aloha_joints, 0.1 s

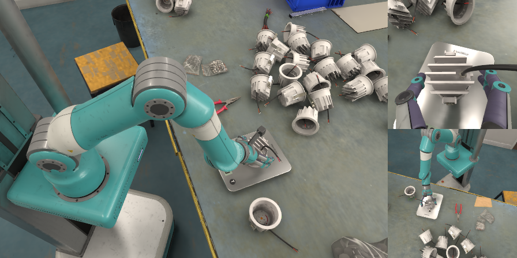R joints -15 48 111 -50 -36 125, 511 225 820, 42 57 -70, 81 -59 0, 92, tips 0 -54 123, 10 52 124, -10 52 124. Torso joints 527. Camera 425 -240 1568, -13 55 -83, 97 23 0
[-0.261, 0.836, 1.940, -0.867, -0.634, 2.176, 0.87, 0.000, -0.054, 0.123, 0.010, 0.052, 0.124, -0.010, 0.052, 0.124, 0.527]

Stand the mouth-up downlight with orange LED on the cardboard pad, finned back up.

[-0.234, 0.781, 1.997, -0.894, -0.644, 2.185, 0.94, 0.000, -0.057, 0.123, 0.010, 0.056, 0.123, -0.010, 0.056, 0.123, 0.527]
